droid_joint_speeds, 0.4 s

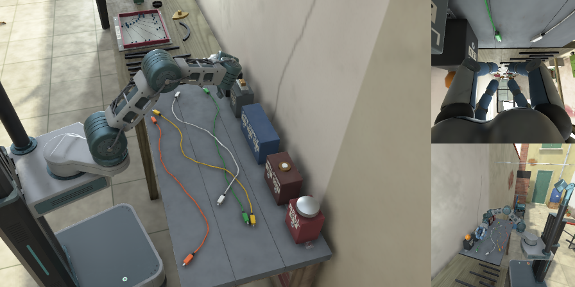R joints 44 -37 40 77 -66 32 -75, 655 92 140, 16 76 -63, -56 60 57, 36, tips 0 -28 158, 27 0 158, 0 27 158, -28 0 158. Torso joints 515. Camera 48 -985 990, 36 60 -71, 86 -52 0

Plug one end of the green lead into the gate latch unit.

[-0.11, 0.11, 0.14, -0.19, -0.03, 0.03, -0.02, 0.78, 0.000, 0.000, 0.000, 0.000, 0.000, 0.000, 0.000, 0.000, 0.000, 0.000, 0.000, 0.000, 0.000]
